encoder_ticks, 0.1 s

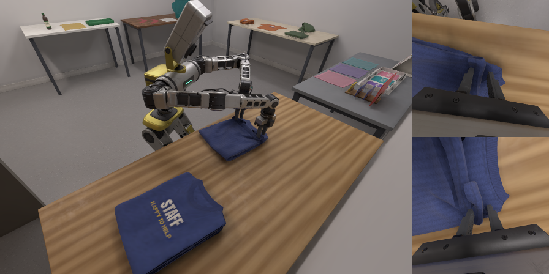R joints 95 -13 -114 36 -67 82 -104, 541 53 842, -2 -3 -100, 50 87 -3, 30. L joints 92 45 -98 117 90 -82 42, 376 149 842, -2 -3 -100, 50 86 -4, 30. Torso joints 325. Base. Camera 619 -847 1540, -32 68 -65, 90 44 2
3126,1895,755,2457,1285,2975,867,30,3095,2565,932,3384,3072,1111,2522,30,325,0,0,2048

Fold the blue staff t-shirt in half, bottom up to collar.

3136,1918,759,2499,1283,2949,883,44,3102,2557,928,3389,3061,1100,2536,37,325,0,0,2048
